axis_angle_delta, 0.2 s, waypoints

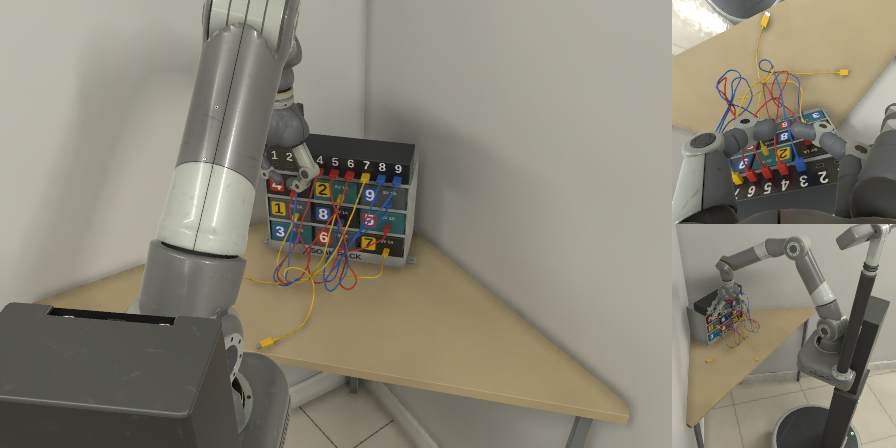R 641 -6 272, -4 -3 -100, 49 87 -4, 16, tips 0 -20 158, 30 124 157, 0 19 160, -30 124 158. Base. Camera -419 -239 955, 80 10 -59, 12 -99 -1

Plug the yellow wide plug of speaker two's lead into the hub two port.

position: -7.0 1.3 -0.2; rotation: -0.01 -0.02 -1.00 35.2; gripper: 1.5; thumb: 0.0 0.0 0.0; index: 0.0 0.0 0.0; middle: 0.0 0.0 0.1; ring: 0.0 0.2 -0.1
base: 0.1 0.0 0.0
